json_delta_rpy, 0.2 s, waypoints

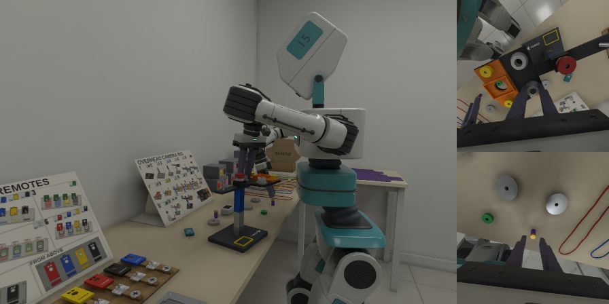R 233 -255 61, -34 3 -94, -10 -99 0, 36. L 344 45 211, 17 -10 -98, 67 74 4, 30. Base. Camera 244 1064 429, 16 -98 -12, -99 -16 0

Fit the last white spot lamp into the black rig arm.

{"right": {"position": {"x": -6.2, "y": 1.3, "z": -16.8}, "rotation": {"roll": 0.0, "pitch": -0.1, "yaw": 0.0}, "grip": 0.00}, "left": {"position": {"x": 0.7, "y": -0.3, "z": -0.8}, "rotation": {"roll": 0.1, "pitch": 0.0, "yaw": 0.4}, "grip": 0.28}, "base": {"forward": -0.6, "left": 0.0, "turn_left": 0.0}}
